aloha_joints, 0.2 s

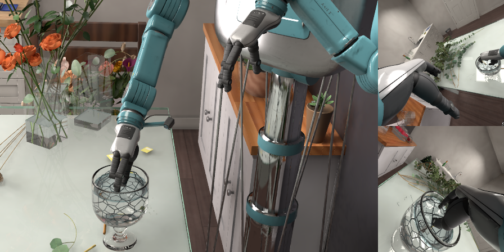R joints 18 18 -46 58 2 -8 25, 477 -136 162, 29 8 -95, 85 44 29, 18, tips 16 24 124, 15 71 125, 6 43 72. L joints 24 15 -49 133 -1 -114 51, 344 75 456, 0 0 -100, -100 0 0, 96, tips 15 12 123, 21 -106 124, 4 -106 125. Torso joints 694. Camera 1351 728 927, -71 -55 -44, -63 77 6
[0.412, 0.256, -0.862, 2.327, -0.017, -1.981, 0.882, 1.00, 0.015, 0.012, 0.123, 0.021, -0.106, 0.124, 0.004, -0.106, 0.125, 0.313, 0.308, -0.808, 1.014, 0.042, -0.144, 0.430, 0.18, 0.016, 0.024, 0.124, 0.015, 0.071, 0.125, 0.006, 0.043, 0.072, 0.694]

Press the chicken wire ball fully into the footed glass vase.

[0.414, 0.255, -0.860, 2.322, -0.015, -1.980, 0.881, 1.00, 0.015, 0.012, 0.123, 0.021, -0.106, 0.124, 0.004, -0.106, 0.125, 0.325, 0.289, -0.814, 0.955, 0.042, -0.112, 0.428, 0.24, 0.016, 0.019, 0.124, 0.015, 0.073, 0.125, 0.006, 0.043, 0.074, 0.694]
